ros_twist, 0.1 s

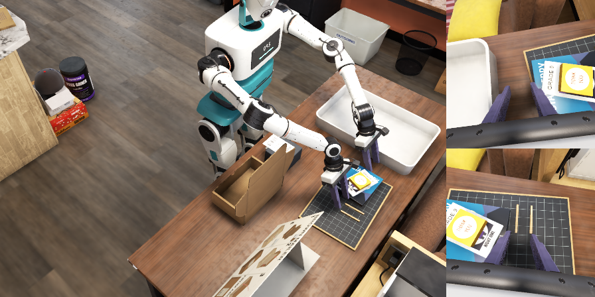R 678 -214 43, 40 -4 -91, -8 -100 1, 49. L 698 27 44, 41 -2 -91, -8 -100 -1, 50. Base. Camera 866 -1209 1408, -40 51 -76, 79 61 0

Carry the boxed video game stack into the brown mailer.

right_twist: {linear: {x: -0.011, y: -0.006, z: 0.117}, angular: {x: 0.00, y: 0.00, z: 0.00}}
right_gripper: {position: 0.050}
left_twist: {linear: {x: -0.011, y: -0.007, z: 0.120}, angular: {x: -0.02, y: 0.00, z: 0.05}}
left_gripper: {position: 0.051}
cmd_vel: {linear: {x: 0.000, y: 0.000}, angular: {z: 0.00}}
